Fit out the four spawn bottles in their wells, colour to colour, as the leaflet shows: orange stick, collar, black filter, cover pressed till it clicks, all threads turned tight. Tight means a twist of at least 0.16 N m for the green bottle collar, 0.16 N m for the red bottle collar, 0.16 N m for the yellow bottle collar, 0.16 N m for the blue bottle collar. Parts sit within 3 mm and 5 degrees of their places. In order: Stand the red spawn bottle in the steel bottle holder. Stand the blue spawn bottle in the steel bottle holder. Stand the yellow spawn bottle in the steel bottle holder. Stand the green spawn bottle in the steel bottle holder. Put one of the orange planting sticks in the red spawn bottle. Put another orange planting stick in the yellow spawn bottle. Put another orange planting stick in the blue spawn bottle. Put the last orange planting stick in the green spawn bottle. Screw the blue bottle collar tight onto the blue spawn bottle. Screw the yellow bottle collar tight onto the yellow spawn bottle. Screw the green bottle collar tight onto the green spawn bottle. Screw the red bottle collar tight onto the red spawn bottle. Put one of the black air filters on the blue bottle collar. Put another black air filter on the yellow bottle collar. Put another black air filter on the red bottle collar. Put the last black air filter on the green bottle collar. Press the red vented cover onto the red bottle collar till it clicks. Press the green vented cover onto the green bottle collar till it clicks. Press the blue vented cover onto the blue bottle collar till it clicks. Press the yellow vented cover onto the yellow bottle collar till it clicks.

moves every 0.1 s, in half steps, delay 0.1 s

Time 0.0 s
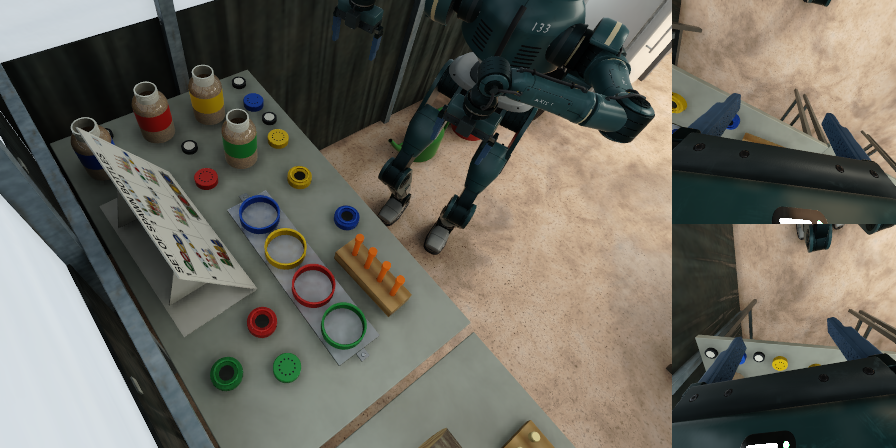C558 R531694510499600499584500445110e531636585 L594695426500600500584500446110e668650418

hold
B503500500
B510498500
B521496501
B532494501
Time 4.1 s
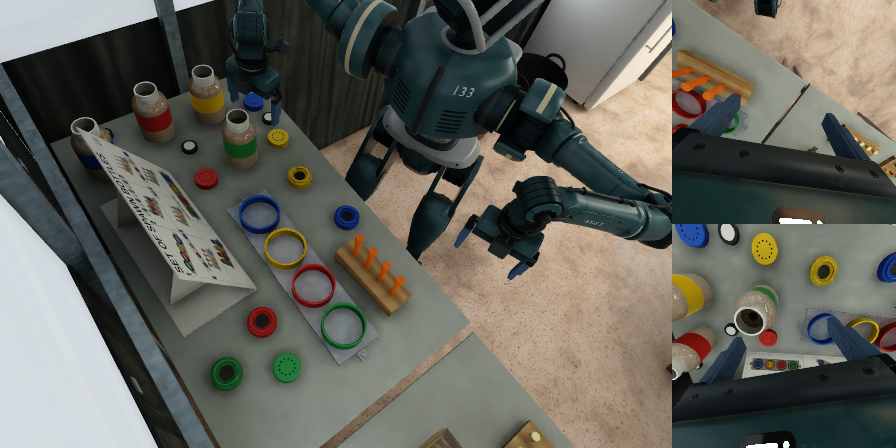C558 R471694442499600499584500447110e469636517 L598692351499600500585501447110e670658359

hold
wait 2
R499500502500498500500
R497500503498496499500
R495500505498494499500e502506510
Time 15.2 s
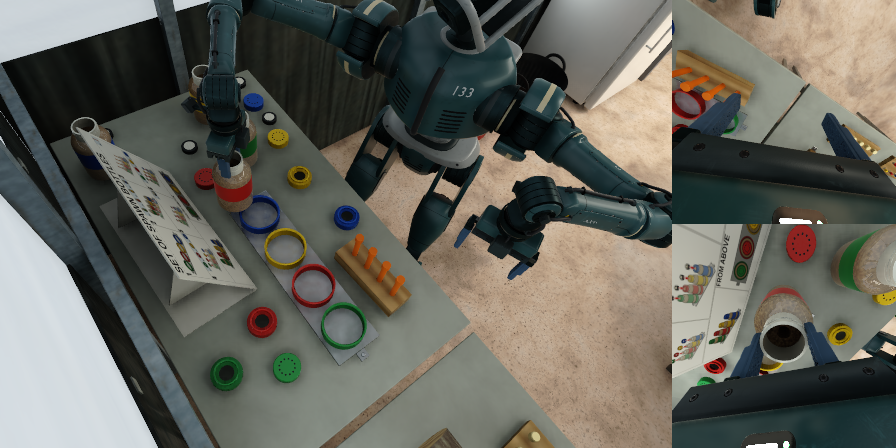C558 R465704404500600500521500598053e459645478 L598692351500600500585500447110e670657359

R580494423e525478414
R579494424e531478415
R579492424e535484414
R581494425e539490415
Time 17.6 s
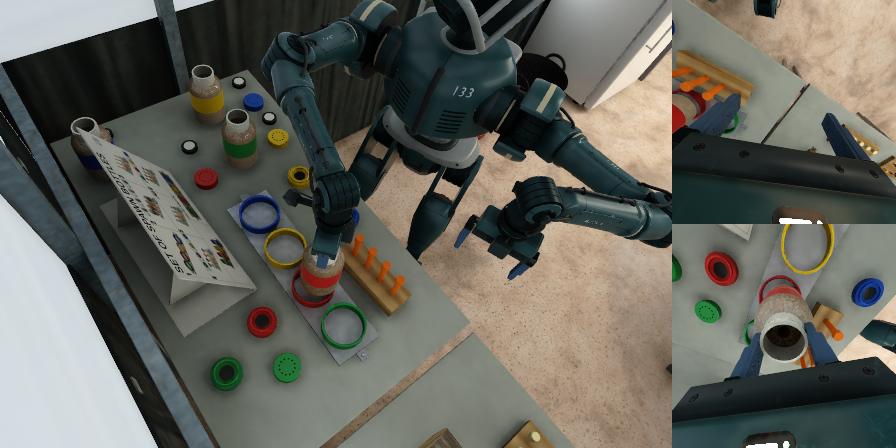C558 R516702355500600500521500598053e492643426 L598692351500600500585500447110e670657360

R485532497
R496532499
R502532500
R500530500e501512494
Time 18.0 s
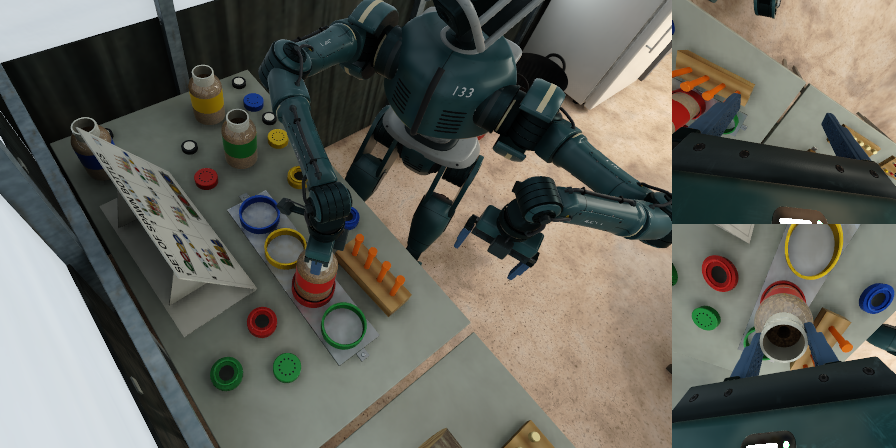C558 R513711354500600500521500598053e490648425 L598692351500600500585500447110e670657360

R500518502e501502498
hold
hold
hold
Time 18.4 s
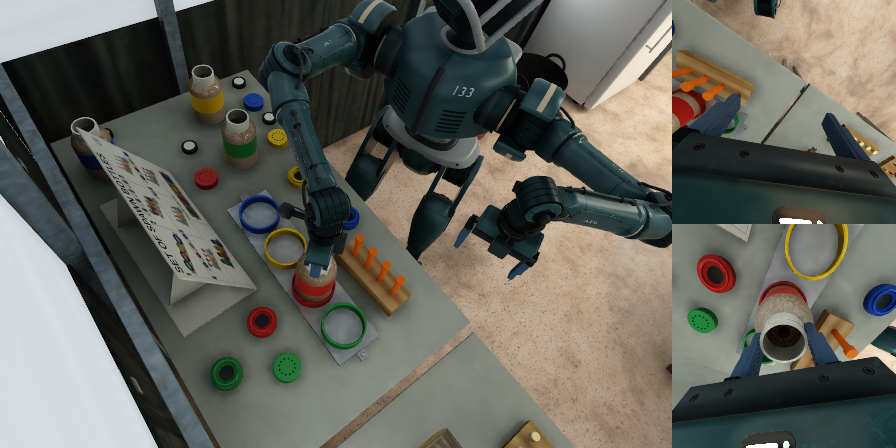C558 R513713354500600499521501598053e490648425 L598692351500600500585500447110e670657360

R500498500500500500500
hold
hold
hold
R500496500
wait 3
R500500500500500500516
hold
hold
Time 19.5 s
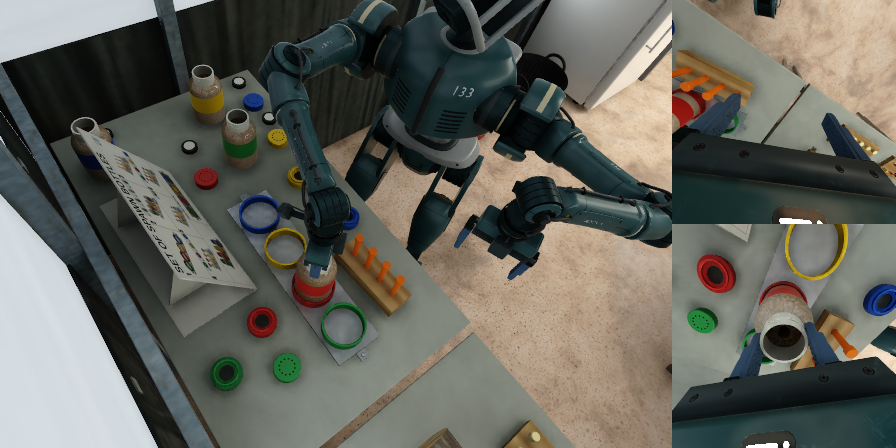C558 R513713354500600499521501598059e490648425 L598692351500600500585500447110e670657360

hold
R500496502
R500472502502500500500
R499448502
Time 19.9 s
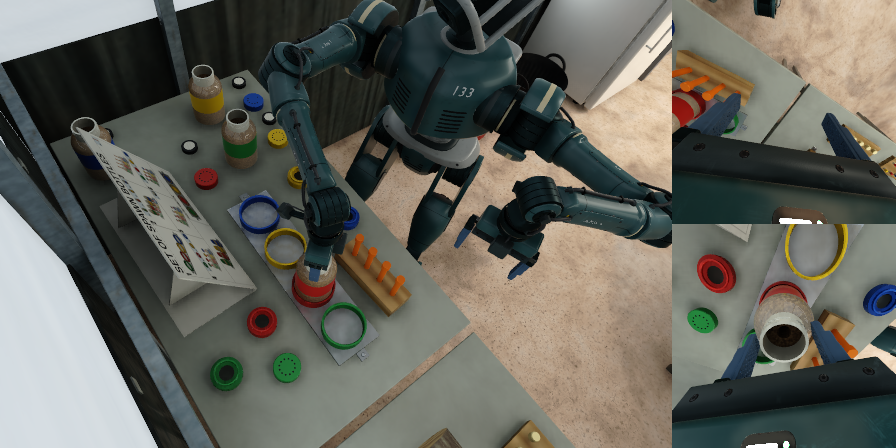C558 R513713354500600499521501598069e490648425 L598692351500600500585500447110e670657360

R493442506500504500500
R479446515500512498510
R455458535499524496500e461470544
R432466553499534494500e442470565
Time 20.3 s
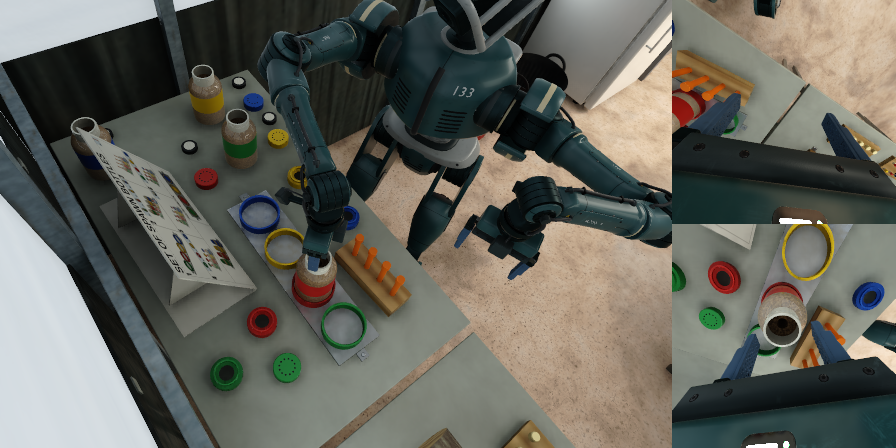C558 R511701356500600500525500597075e489643428 L598692351500600500585500447110e670657360

R420474562498540492500e433480580
R417480565496542493500e435488583
R414484564496542493500e442492586
R414484562496542493500e448498584
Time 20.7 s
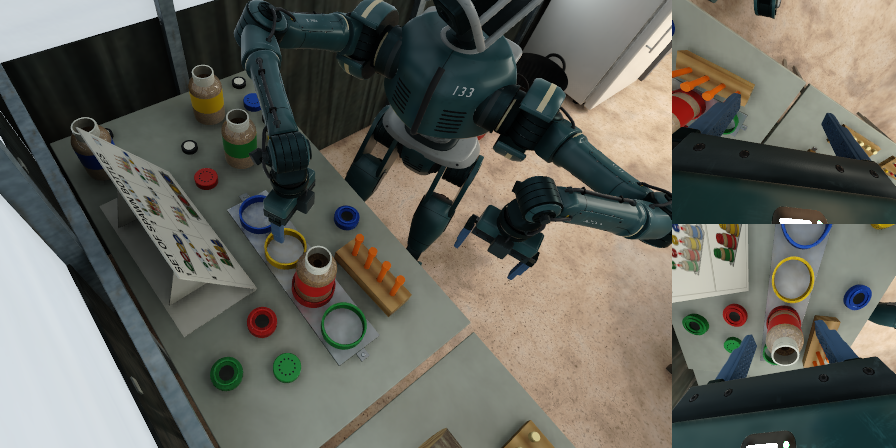C558 R492695371506600495555501584079e472638449 L598692351500600500585500447110e670657360

R411488560494542493500e454502585
R409490559495542495500e462504583
R409488557495544495500e469508579
R408490555495544495500e475510576
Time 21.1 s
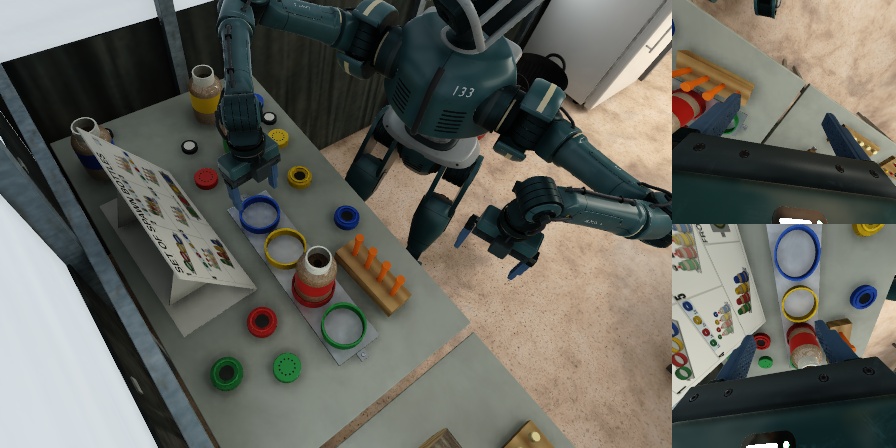C558 R473692384509599488579500562079e464639467 L598692351500600500585500447110e670657360

R406492555493544496500e480510573
R404492554493544497500
R405492551491542498500
R403492550492542500500
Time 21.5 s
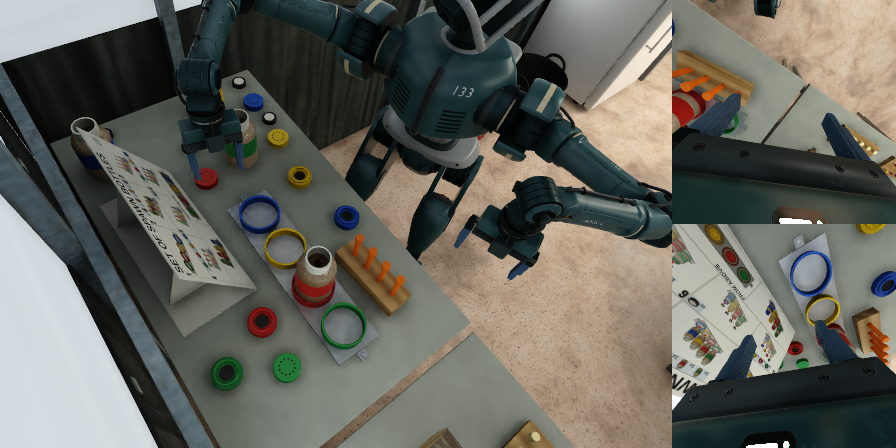C558 R455691395507598481593500536079e461641479 L598692351500600500585500447110e670657360

R400494548492544500500
R399494549492544500500e498510544
R398496547492544500500
R400496544492544502500
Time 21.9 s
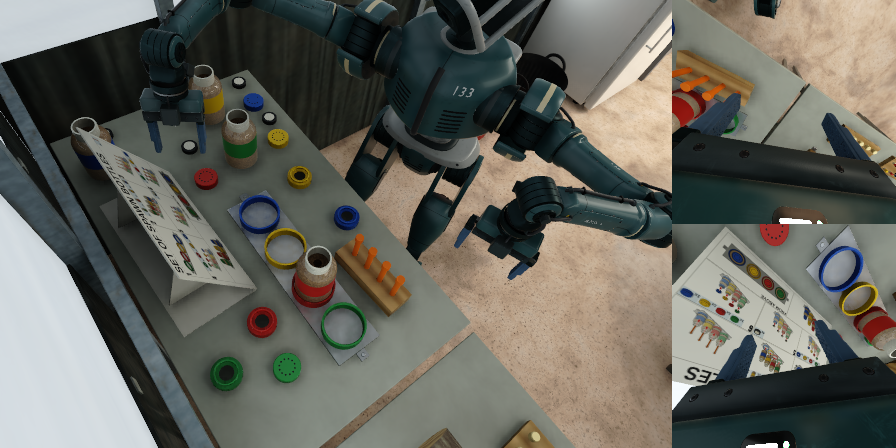C558 R431689407500596472600500500079e459646492 L598692351500600500585500447110e670657360

R398500545492544502500
R396500545492542502500
R395502543493542504500e501504504
R395506541491544506500e499500494
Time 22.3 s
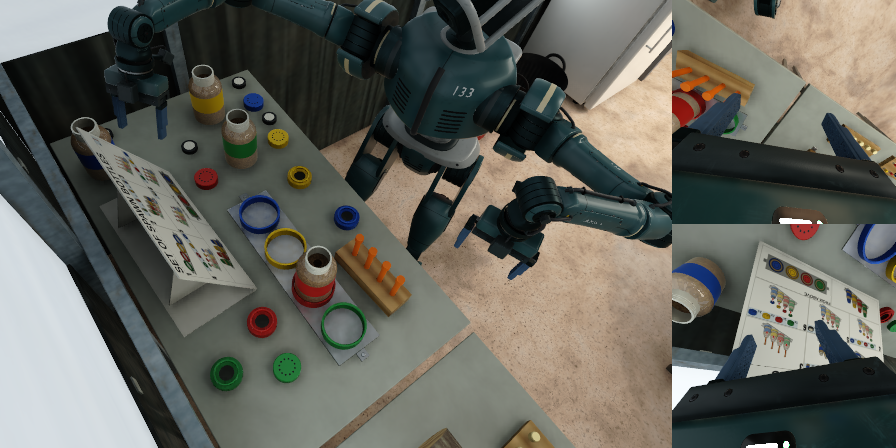C558 R411689416491594468596499471079e458648494 L598692351500600500585500447110e670657360

R396510539491544506500e496504484
R396518537493542506500e495510470
R397526535493540506500e492516457
R403536533495538505500e493524444
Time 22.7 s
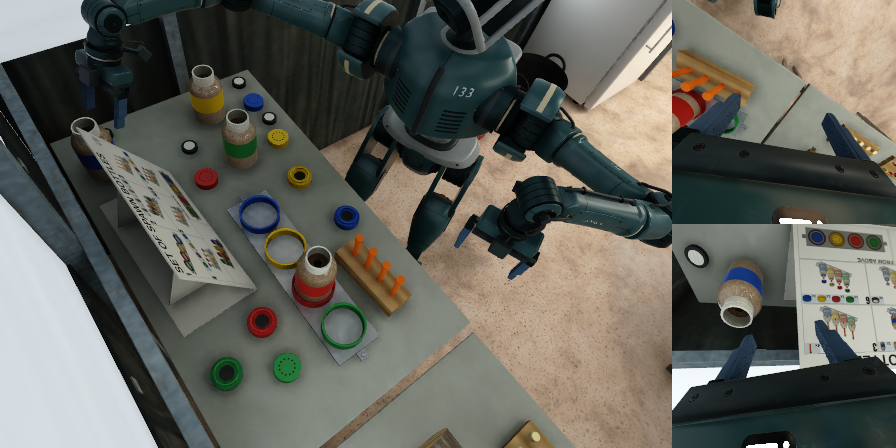C558 R385692427476592468579500439079e457650488 L598692351500600500585500447110e670657360

R424542524497530505500e497526445
R448540514497522505500
R473524506
hold
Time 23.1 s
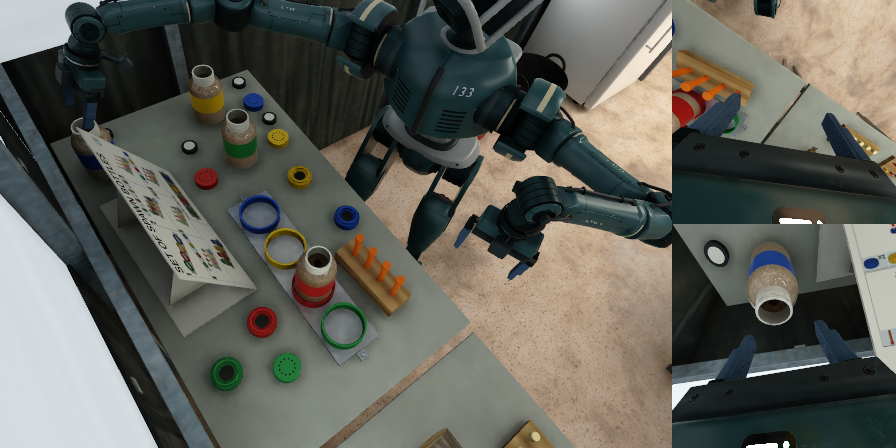C558 R371700432467590472565500424079e457655479 L598692351500600500585500447110e670657360

hold
hold
hold
hold
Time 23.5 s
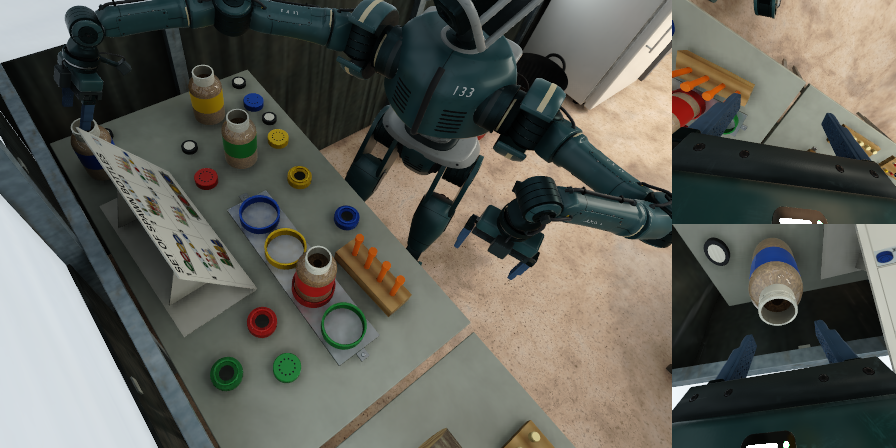C558 R370700432467590472565500424079e457655479 L598692351500600500585500447110e670657360

R500500498
hold
R501502498
hold
R500500500
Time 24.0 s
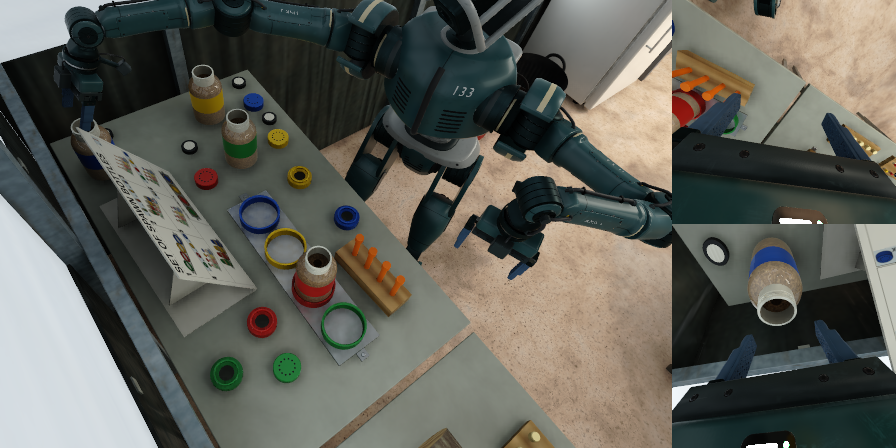C558 R370700432467590472565500424079e457656479 L598692351500600500585500447110e670657360

R499502502
R501516506
R502530510
R500544508
R500550502
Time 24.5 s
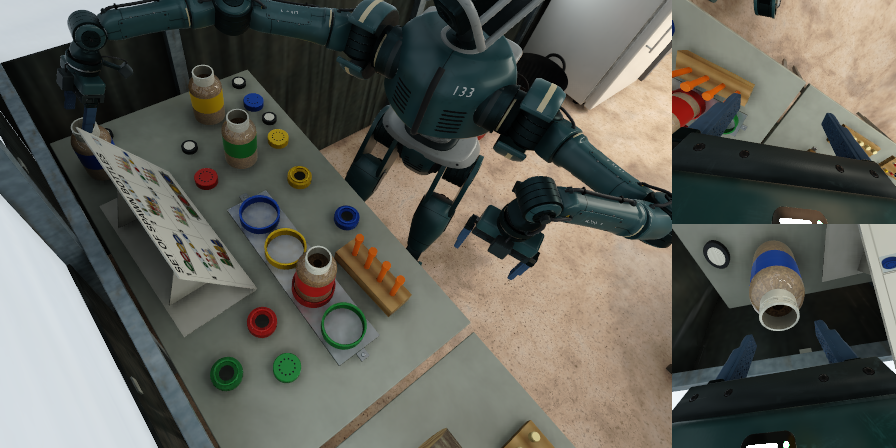C558 R371704433467590472565500424079e456657481 L598692351500600500585500447110e670657360

R500544500
R500532502
R500516500
R500506500
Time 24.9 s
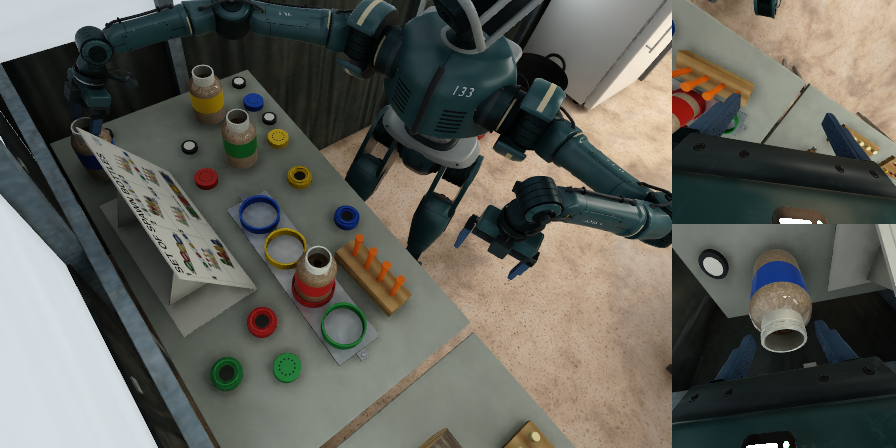C558 R370713434467590472565500424079e456661482 L598692351500600500585500447110e670657360

hold
R502500500500500500460
hold
hold
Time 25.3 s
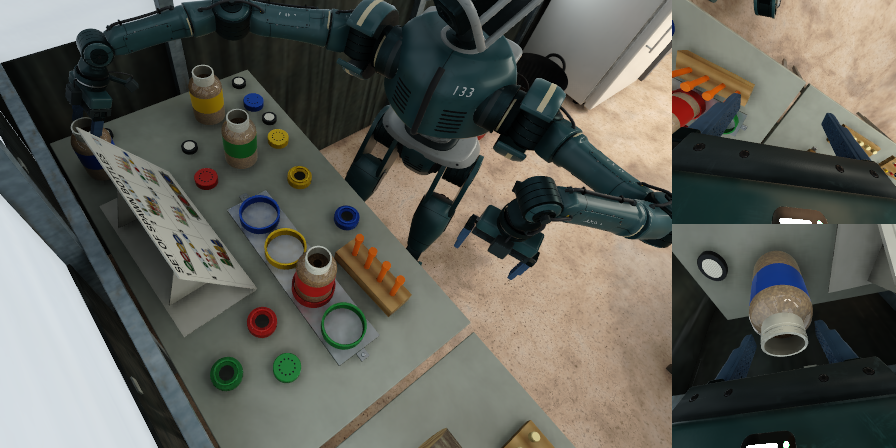C558 R370714433467590472565500424078e456661482 L598692351500600500585500447110e670657360

hold
hold
hold
hold
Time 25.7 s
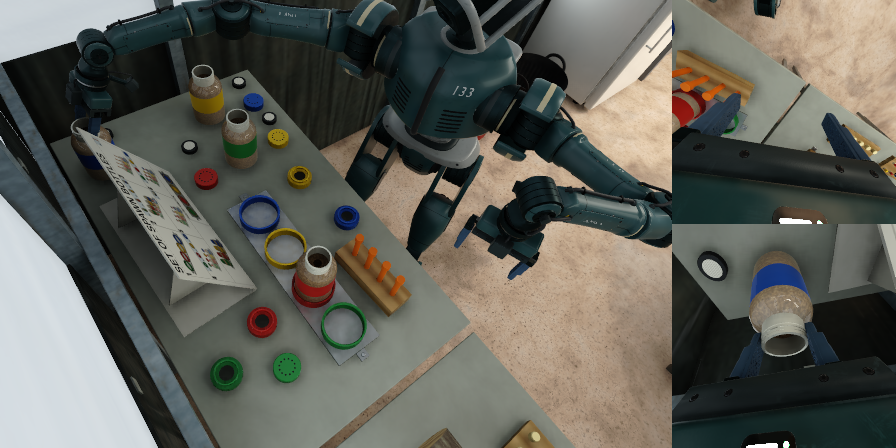C558 R370713434467590472565500424054e456661483 L598692351500600500585500447110e670657360

hold
R500472500
R502442500
R511410502e506456517
R526396506
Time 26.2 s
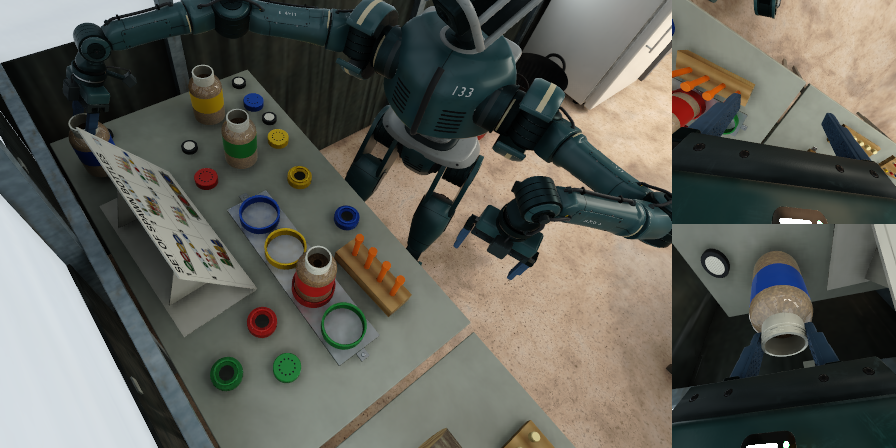C558 R371708434467590472565500424054e456659482 L598692351500600500585500447110e670657360

R544396512
R559406513
R571418514499500502500
R581428514
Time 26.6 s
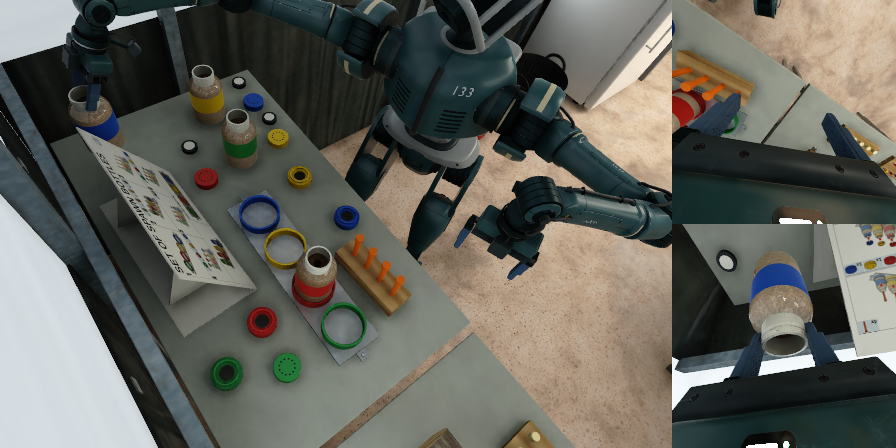C558 R380688436467590472565500424054e458649494 L598692351500600500585500447110e670657360

R593446511
R600462507
R605480502
R608492495
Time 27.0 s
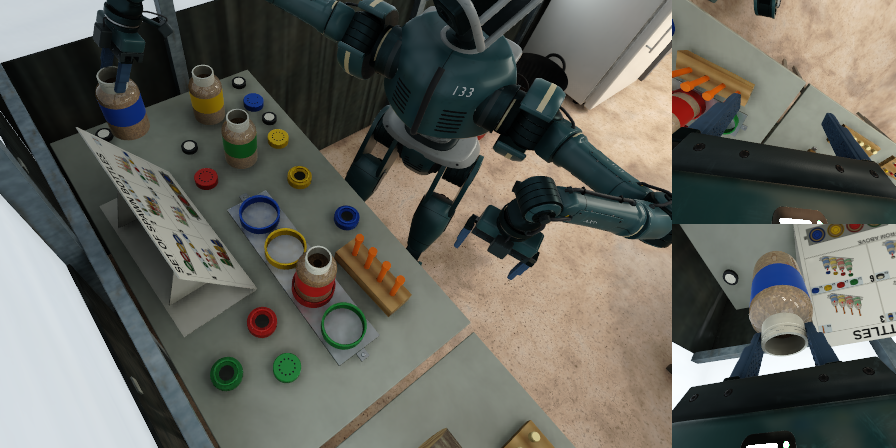C558 R399676438467590472565500424054e461650509 L598692351500600500585500447110e670657360

R608504487
R606512481500500500500
R603518474
R601522468
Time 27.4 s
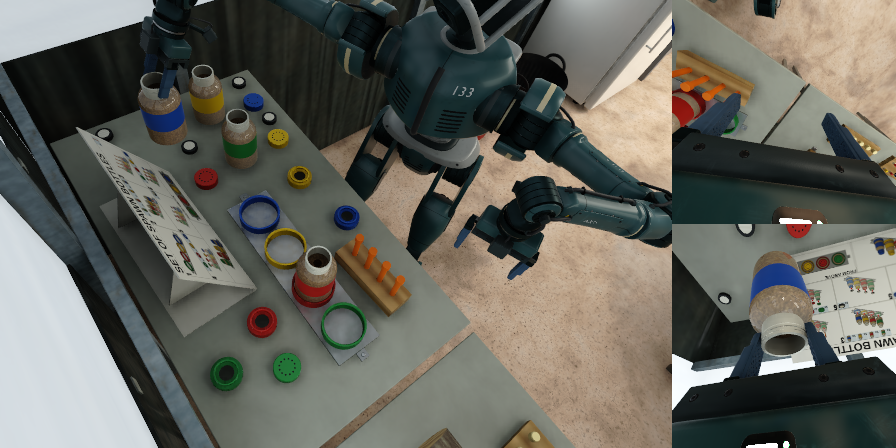C558 R425678434466590472565500424054e462656517 L598692351500600500585500447110e670657360

R600526462
R597530457e495480481
R591532450e495466468
R587532444e493458454
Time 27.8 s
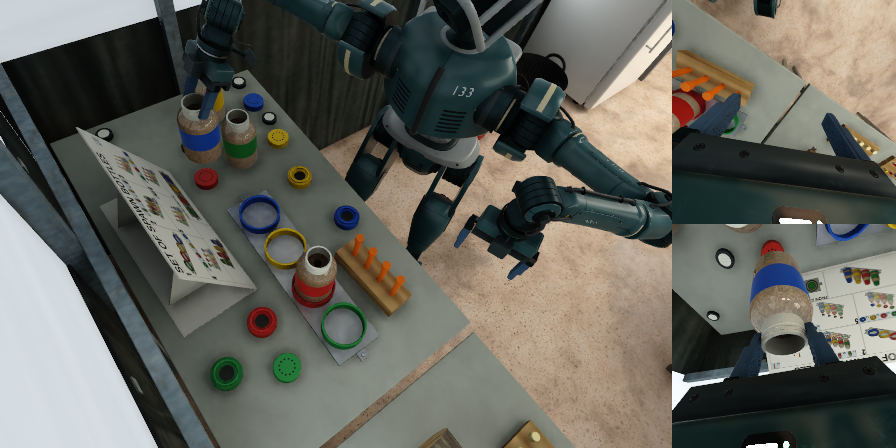C558 R443683427466590472565500424054e462654514 L598692351500600500585500447110e670657360

R585536441e492458440
R582538437e493458428
R577540434e498456414
R571540434e502460411
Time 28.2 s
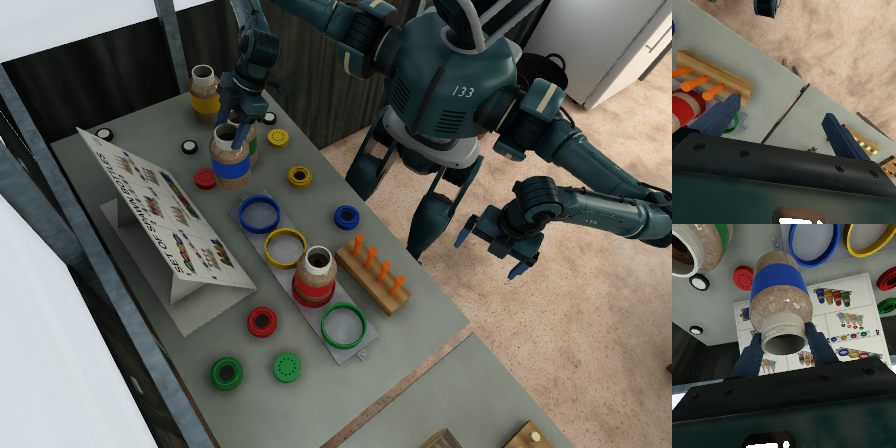C558 R461691414466590472565500424054e460645501 L598692351500600500585500447110e670657359

R558538443e505470419
R543530455
R523516476
hold
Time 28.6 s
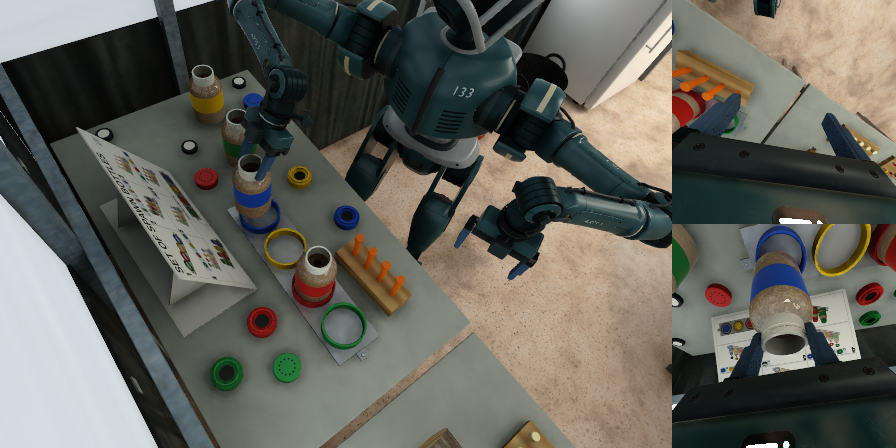C558 R474700401466590472565501424054e461639482 L598692351500600500585500447110e670657359

hold
R500496500498500500500
hold
hold
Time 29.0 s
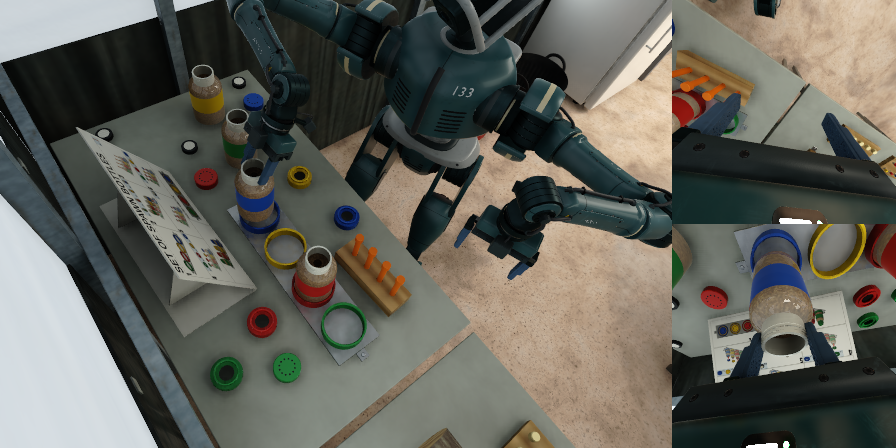C558 R474700401466590472565500424054e461639483 L598692351500600500585500447110e670657360

R509508504
R516520508
R512528507
R505528503
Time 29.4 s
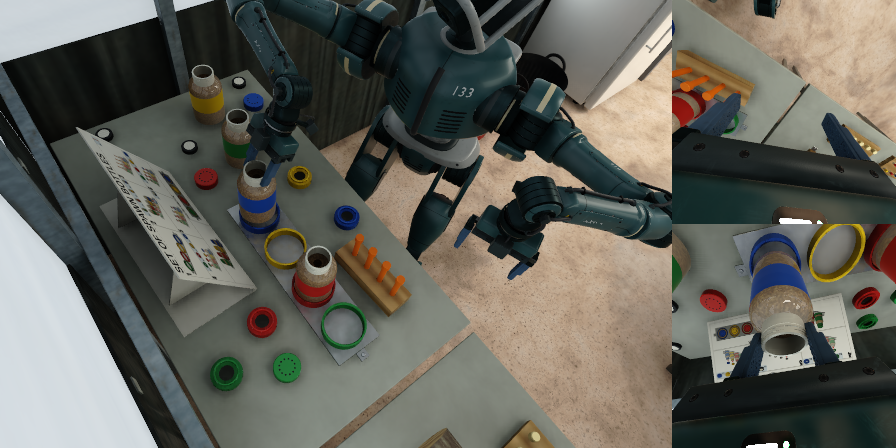C558 R476703401466590472565500424054e461639482 L598692351500600500585500447110e670657360

R502528501 L500500500
R502526500
R500524500
R500522502e499504494
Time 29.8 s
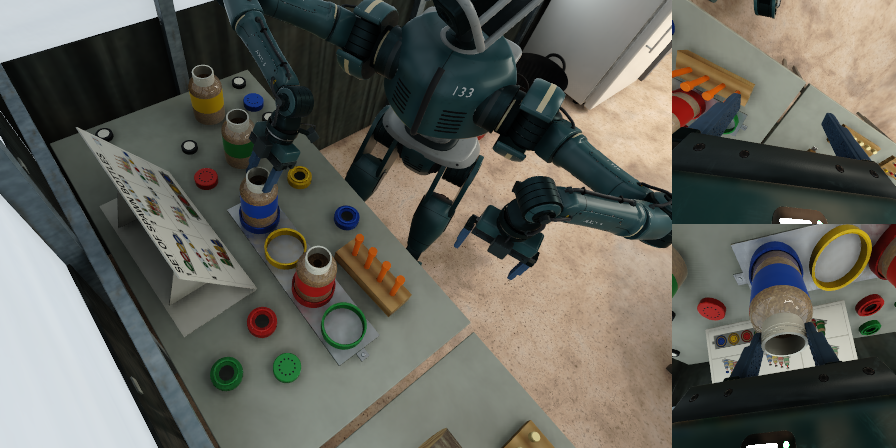C558 R476710401466590472564500424054e460642480 L598692351500600500585500447110e670657360

R502512501e501500496
Re500498500
hold
hold
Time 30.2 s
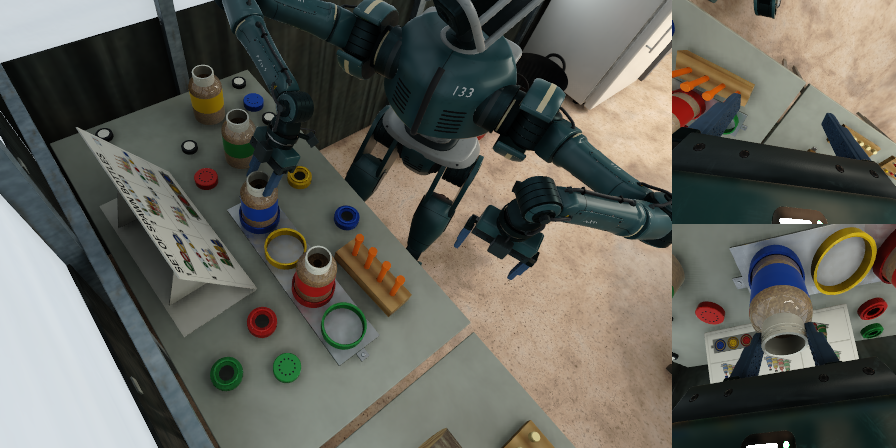C558 R476712401466590472564500424054e460643479 L598692351500600500585500447110e670657359

R500498500
hold
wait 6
R500496500500500500516
R500500500
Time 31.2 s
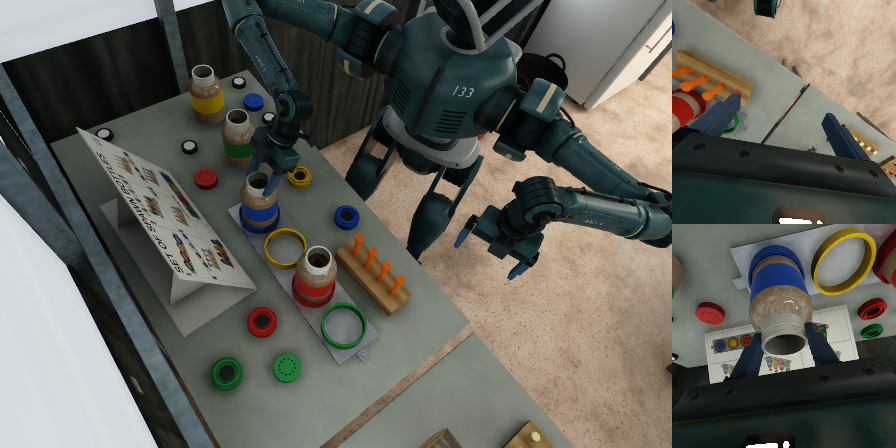C558 R476712401466590472565500424054e460643480 L598692351500600500585500447110e670657359

hold
hold
hold
R500486500
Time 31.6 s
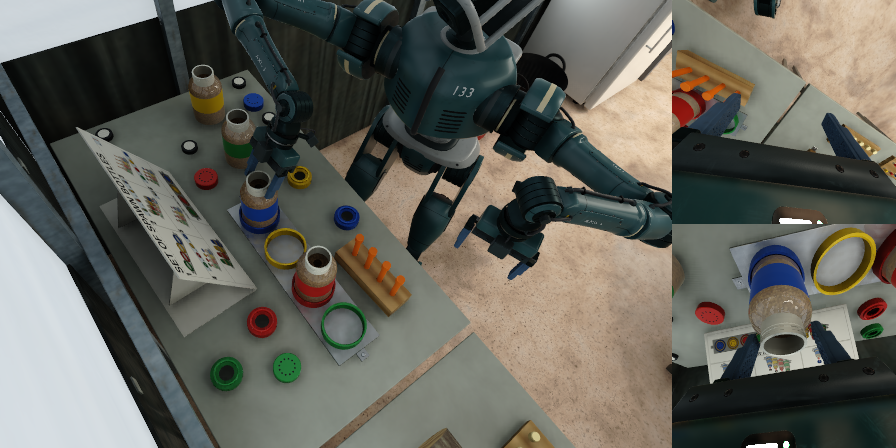C558 R476712401466590472565500424070e460643480 L598692351500600500585500447110e670657359

R500462500
R503454503503500495500
R506460509508500492500
R513478522518500479500
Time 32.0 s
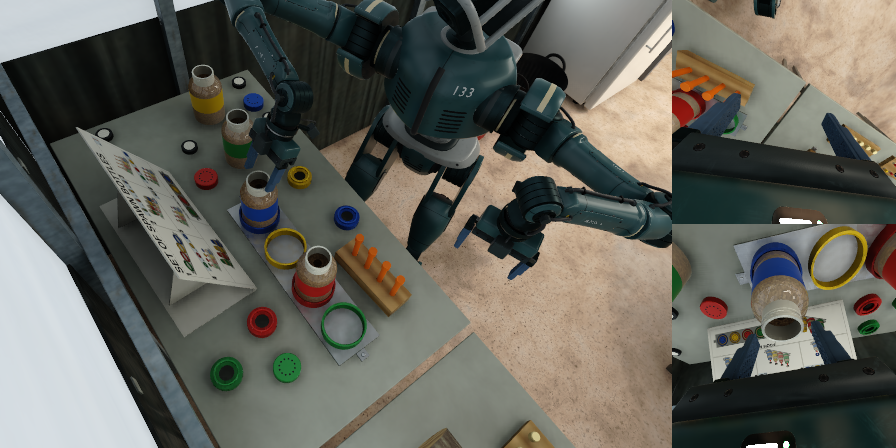C558 R477705402468591473565500424070e460641481 L598692351500600500585500447110e670657359

R525494537531500466500
R531508544536500461500
R530516540532500464500e497506497
R521526526521500475500
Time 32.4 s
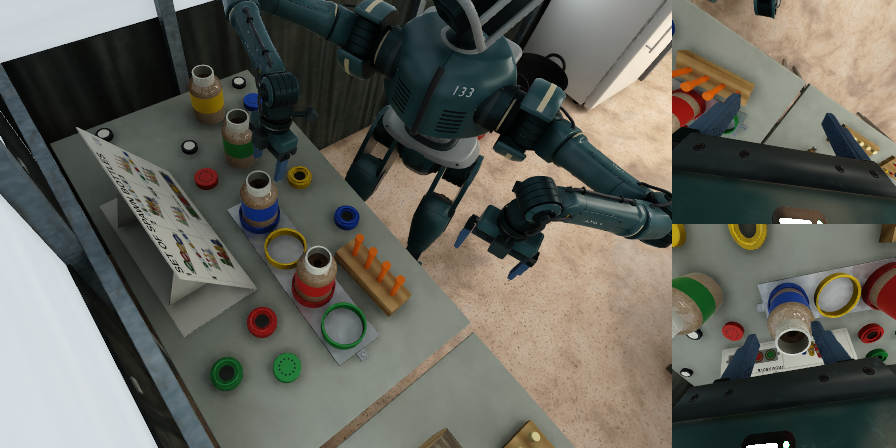C558 R482704410492599493565500424070e460641482 L598692351500600500585500447110e670657359

R509540512
R501538504
hold
R500502498500500500500
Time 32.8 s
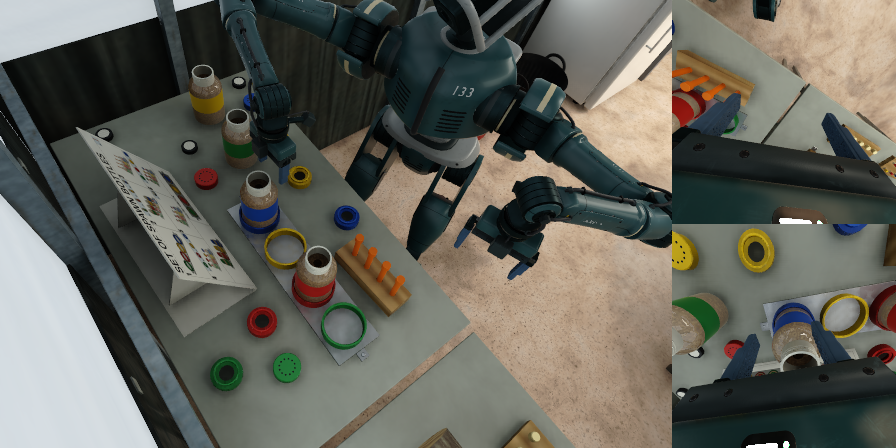C558 R484711412500600500565500424070e459644481 L598692351500600500585500447110e670657360

hold
R500500500
B500501499
B501505495
B503511490
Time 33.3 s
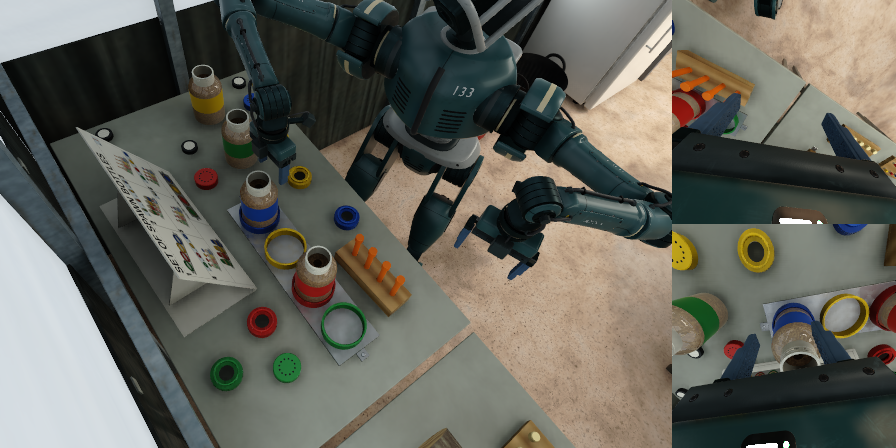C558 R484711412500600500565500424070e460644482 L598692351500600500585500447110e670657358

B504516484
B505521480
B506525476
B507529472
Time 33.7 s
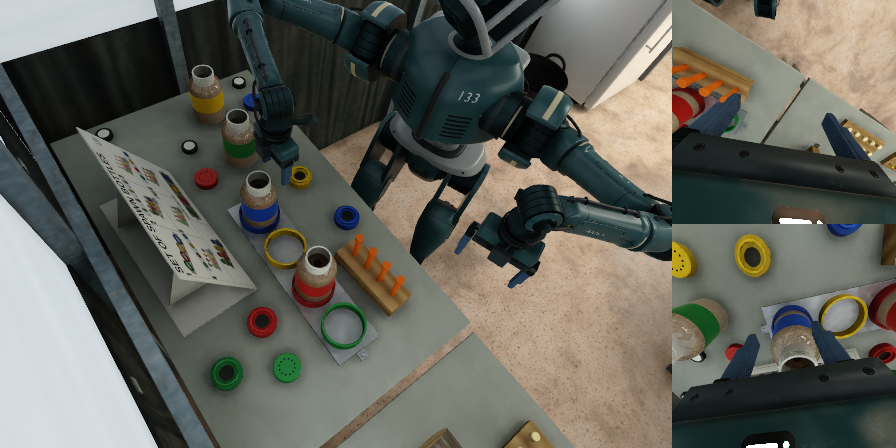C558 R487711412500600500561500421070e467644483 L597692345500600500582500443110e669657347

B508531469
B508534467
B508535466
B509536465
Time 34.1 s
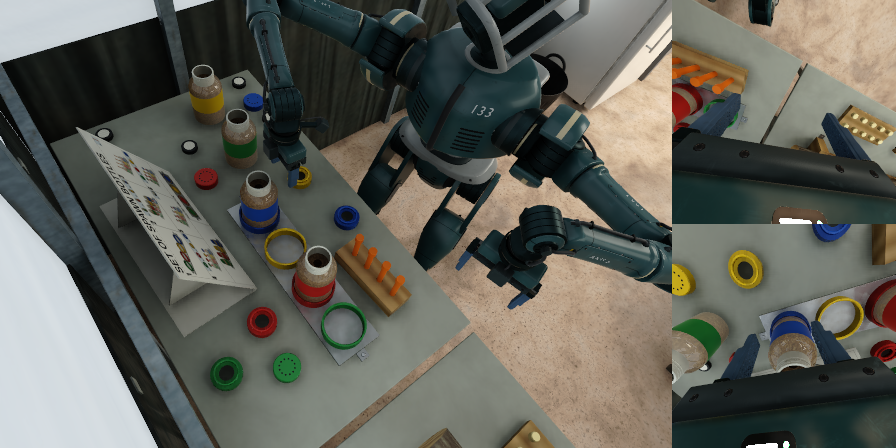C558 R491711411500600500554500416070e476644483 L596692335500600500577500436110e668657334

B509536465
B509535466
B509533468
B508531470
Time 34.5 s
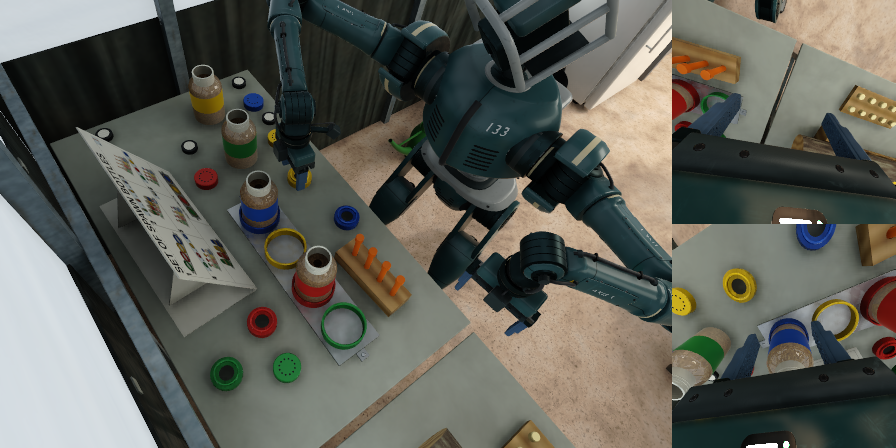C558 R498711410500600500544500410070e493644483 L592692321500600500569500427110e663657310

B507528473
B505524476
B504519480
B504515485
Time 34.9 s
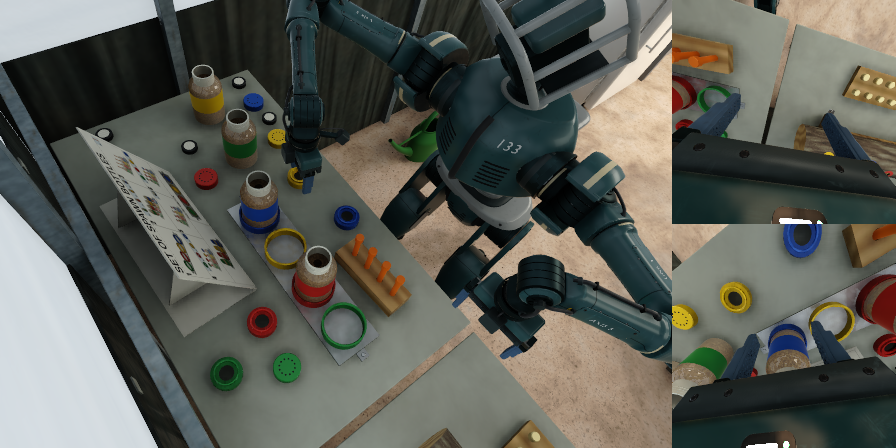C558 R501711408500600500537500407070e500644482 L589692313500600500563500423110e660657299

B503510491
B501505496
hold
hold
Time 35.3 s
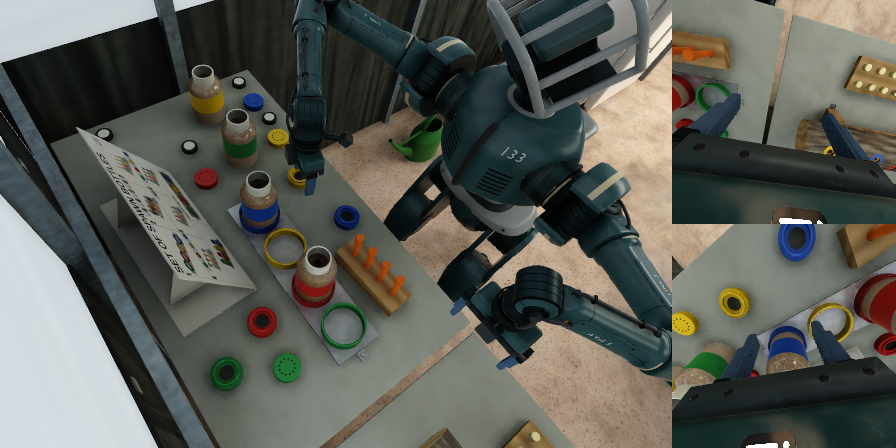C558 R503711407500600500534500406070e504644481 L588692310500600500561500421110e658657293

hold
hold
hold
R482496521
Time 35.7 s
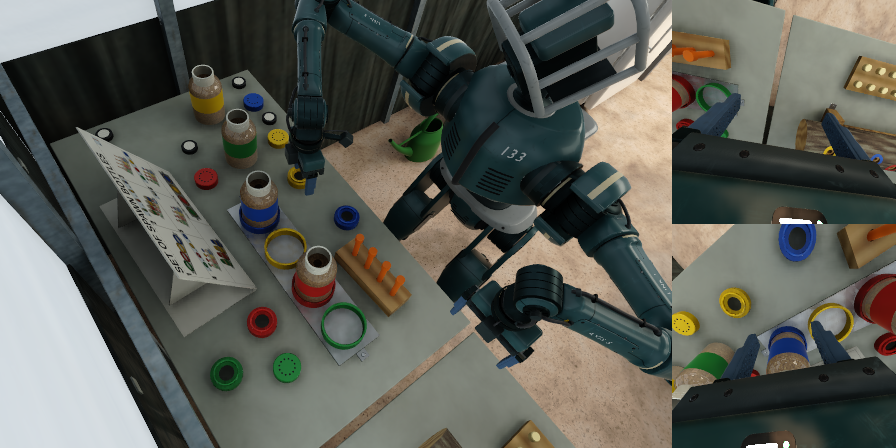C558 R503711408500600500534500406070e504644481 L588692310500600500561500421110e658657293

R461490544500500500510
R443486563
R433486573
R429486581e525520562
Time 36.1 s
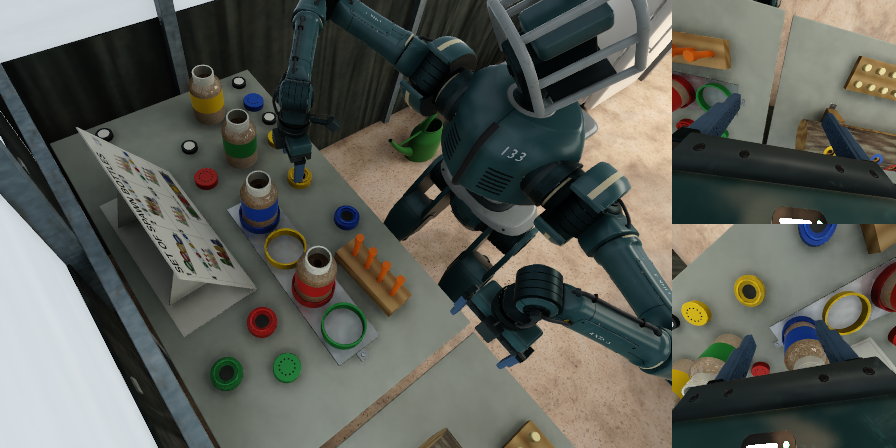C558 R492709420500600499534499406080e507649493 L588692310500600500561500421110e658657293

R429486581
R429486581
R429488581
R427488581
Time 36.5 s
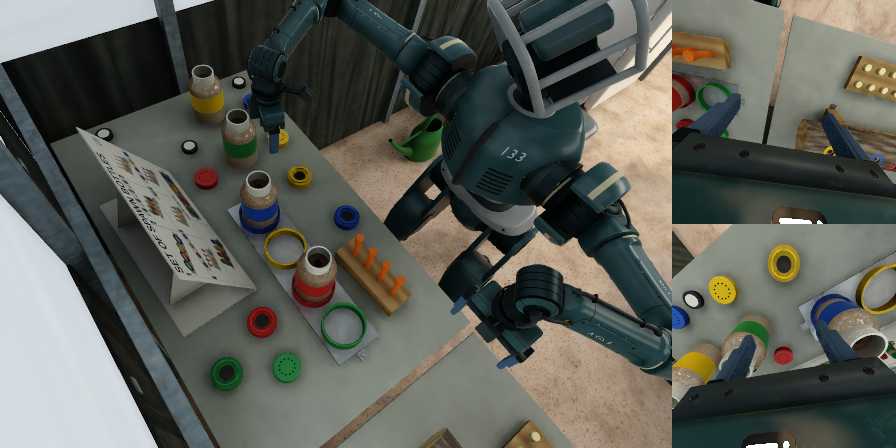C558 R478706436501600499534499406080e511652502 L588692310500600500561500421110e658657293

R429490581
R429490581
R429492581e506502509
R426492579e502494501
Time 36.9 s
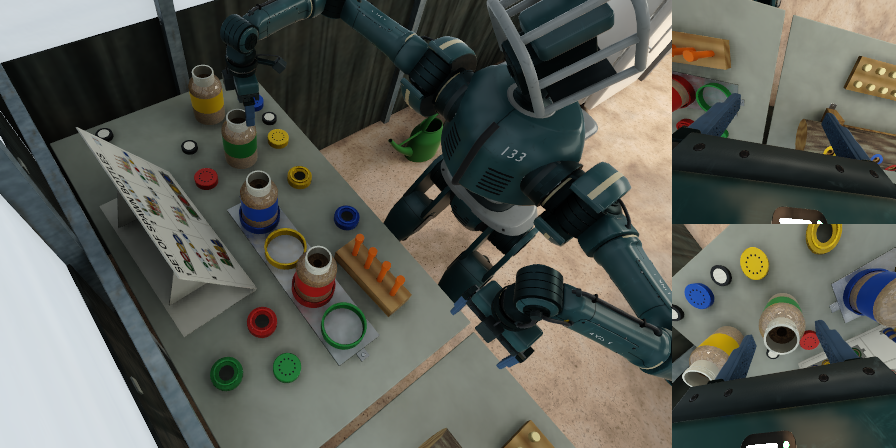C558 R463704454501600499534499406080e514657507 L588692310500600500561500421110e658657293

R426492579
R428494579
R426494579
R426494579
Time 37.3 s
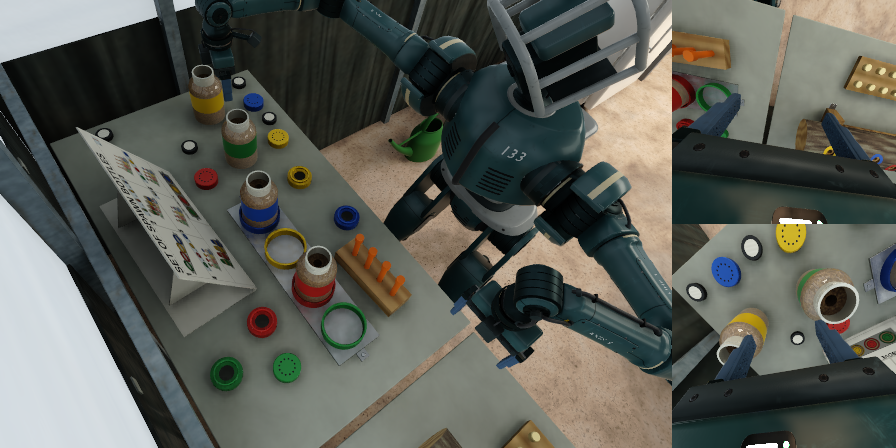C558 R445702474501600499534499406080e513655505 L588692310500600500561500421110e658657293

R428494577
R438496566
R452498548
R471498525
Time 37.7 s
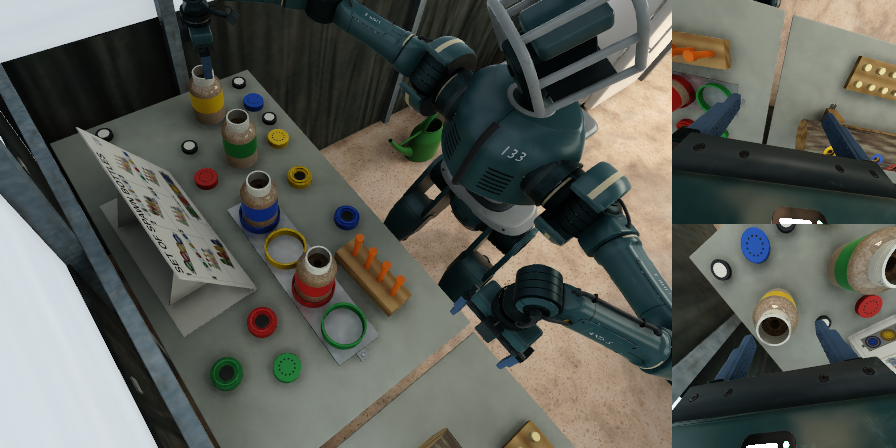C558 R434701488500600499534499406080e508654498 L588692310500600500561500421110e658657293

hold
R498500499502500500500
hold
hold
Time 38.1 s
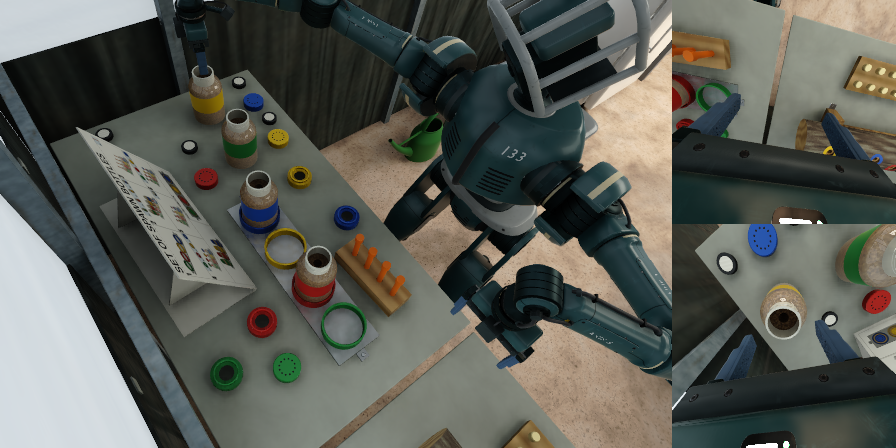C558 R431701490500600500534500406080e506654493 L588692310500600500561500421110e658657293

R500516500e505500505
R500534502e506506509
R500548502
R500552500
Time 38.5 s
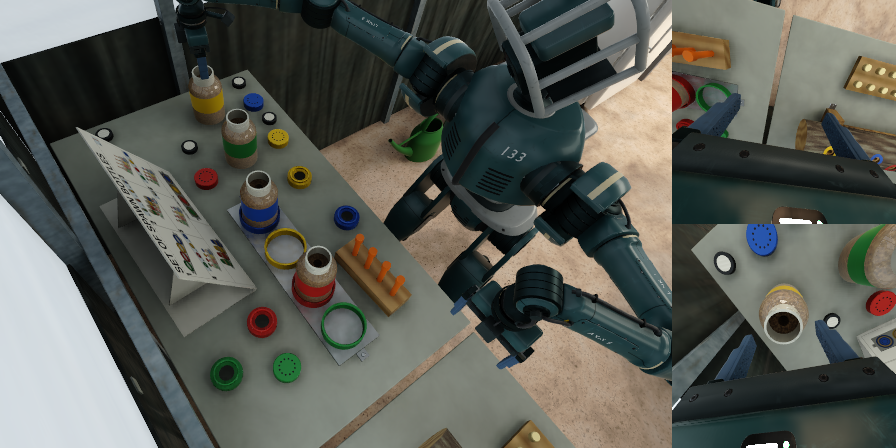C558 R431706491500600500534500406080e506655493 L588692310500600500561500421110e658657293

R500544498
R500534500
R500518500
R500506500
